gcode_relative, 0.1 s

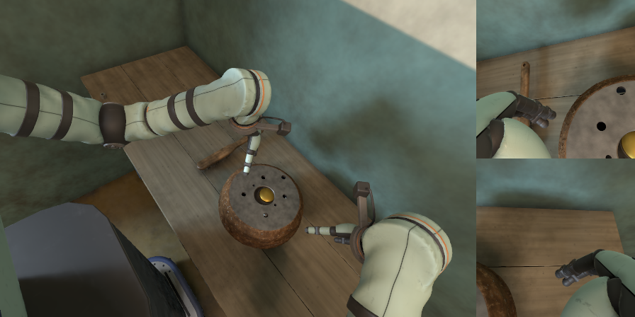R 501 -187 167, -21 57 -80, 71 -47 -52, 81, tips 13 -10 103, 18 89 104, 3 90 105. L 482 37 175, -28 -37 -88, -72 -53 45, 81, tips 13 11 103, 18 -89 104, 3 -89 105. Base. Camera 233 -165 632, 41 40 -82, 78 -61 10

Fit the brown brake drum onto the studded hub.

T1 G91 G1 X-4.1 Y1.6 Z-7.2 A3.4 B2.7 C-4.4 S80.6
T2 G91 G1 X1.9 Y6.3 Z-5.0 A-3.7 B3.0 C3.5 S80.6
